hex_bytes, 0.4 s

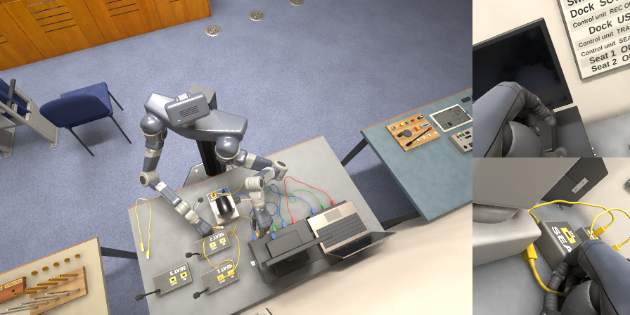R -164 1476 208, 15 96 -24, 78 -26 -56, 0, tips 17 37 106, 19 52 108, 6 43 67, -10 40 60, -21 39 55. L 98 1161 160, -13 88 -45, -49 34 80, 16, tips 15 -25 124, 16 -69 125, 6 -43 74, -10 -40 66, -22 -39 59. Base. Camera 1477, 0 90 43, 100 0 0

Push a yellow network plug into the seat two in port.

7AB7E474F800800800FEE80582D7E680F7C67E680180B7E58028127E67FB8117DE800800800800800800D33800800800800800800800800800800800800800800800800800800
